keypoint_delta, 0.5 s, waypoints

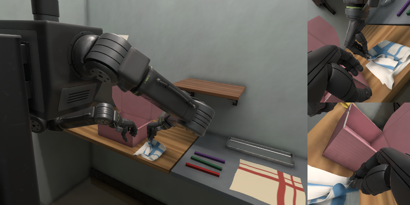R 13 475 921, -13 98 13, -68 -19 71, 0, tips 12 36 104, 19 41 105, 3 39 106, -10 38 102, -24 40 92. L -82 427 825, 13 97 23, -66 25 -71, 33, tips 13 -17 104, 18 -62 105, 3 -62 105, -11 -62 102, -23 -64 92. Base. Camera 528, 2 29 96, 100 -7 0

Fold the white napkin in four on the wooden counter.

R489517505498499511502498514t507541471i495474484m503487492r500501500l500501500 L500500500503499503497501497t500501500i500500500m500500500r500499500l499500500 B500500500
